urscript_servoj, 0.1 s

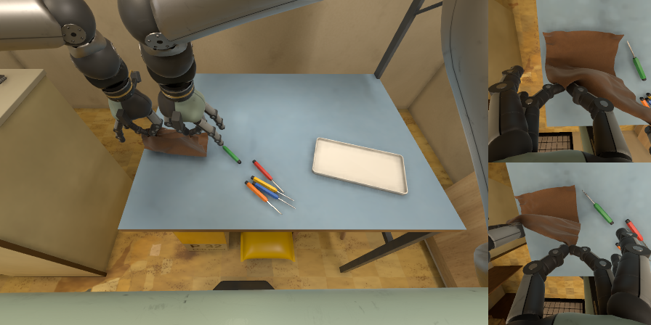R joints 125 -7 -112 92 -60 20 -76, 503 132 176, 21 9 -97, -3 -99 -10, 0, tips 0 -9 146, 23 78 145, 0 5 146, -23 78 145. L joints 122 45 -124 108 -66 12 -122, 549 256 125, 13 -5 -99, -5 -100 5, 0, tips 0 3 144, 23 -77 145, 0 -13 145, -23 -77 145. Torso joints 682. Base. Camera 127 1 577, 57 -1 -82, -1 -100 0
servoj([2.1733, -0.1212, -1.9460, 1.6057, -1.0400, 0.3500, -1.3210]) # right
rq_move(255) # right
set_thumb([0.000, -0.009, 0.146]) # right
set_index([0.023, 0.078, 0.145]) # right
set_middle([0.000, 0.005, 0.146]) # right
set_ring([-0.023, 0.078, 0.145]) # right
servoj([2.1242, 0.7823, -2.1705, 1.8794, -1.1595, 0.2179, -2.1292]) # left
rq_move(255) # left
set_thumb([0.000, 0.003, 0.144]) # left
set_index([0.023, -0.077, 0.145]) # left
set_middle([0.000, -0.013, 0.145]) # left
set_ring([-0.023, -0.077, 0.145]) # left
set_torso([0.682])
set_base([0.000, 0.000, 0.0000])

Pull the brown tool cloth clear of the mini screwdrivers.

servoj([2.1394, -0.1177, -1.9365, 1.6680, -1.0344, 0.3132, -1.2691]) # right
set_thumb([0.000, 0.020, 0.128]) # right
set_middle([0.000, -0.032, 0.118]) # right
servoj([2.1020, 0.7850, -2.1756, 1.9081, -1.1643, 0.2126, -2.1090]) # left
set_thumb([0.000, -0.020, 0.129]) # left
set_middle([0.000, 0.022, 0.123]) # left
set_ring([-0.023, -0.078, 0.145]) # left
set_base([0.000, 0.000, -0.0002])
